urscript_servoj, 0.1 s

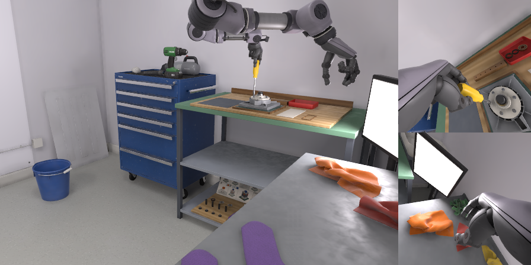R joints -21 28 114 11 -57 26, 381 -400 1120, 0 0 -100, 98 -18 0, 41, tips 15 19 124, 23 75 126, 5 75 125, -11 40 66, -27 38 59. L joints -7 16 99 -18 -76 61, 398 452 1104, -7 4 -100, -56 -83 1, 19, tips 15 -28 124, 22 -64 125, 5 -62 125, -12 -43 56, -28 -40 50. Torso joints 795. Base. Camera -207 -1330 1243, 15 95 -29, 99 -15 1
servoj([-0.3710, 0.4872, 1.9974, 0.1879, -0.9888, 0.4489]) # right
rq_move(145) # right
set_thumb([0.015, 0.019, 0.124]) # right
set_index([0.023, 0.075, 0.126]) # right
set_middle([0.005, 0.075, 0.125]) # right
set_ring([-0.011, 0.040, 0.066]) # right
set_little([-0.027, 0.038, 0.059]) # right
servoj([-0.1241, 0.2853, 1.7283, -0.3082, -1.3338, 1.0567]) # left
rq_move(203) # left
set_thumb([0.015, -0.028, 0.124]) # left
set_index([0.022, -0.064, 0.125]) # left
set_middle([0.005, -0.062, 0.125]) # left
set_ring([-0.012, -0.043, 0.056]) # left
set_little([-0.028, -0.040, 0.050]) # left
set_torso([0.795])
set_base([0.000, 0.000, 0.0000])

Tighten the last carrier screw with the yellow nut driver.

servoj([-0.3721, 0.4878, 1.9987, 0.1857, -0.9887, 0.4503]) # right
rq_move(144) # right
set_thumb([0.014, 0.018, 0.125]) # right
set_middle([0.005, 0.076, 0.125]) # right
set_little([-0.027, 0.037, 0.059]) # right
servoj([-0.2649, 0.4498, 1.8238, 0.0073, -1.0389, 0.6403]) # left
rq_move(242) # left
set_thumb([0.021, -0.065, 0.108]) # left
set_index([0.020, -0.039, 0.114]) # left
set_middle([0.005, -0.049, 0.119]) # left
set_base([0.000, 0.000, 0.0002])
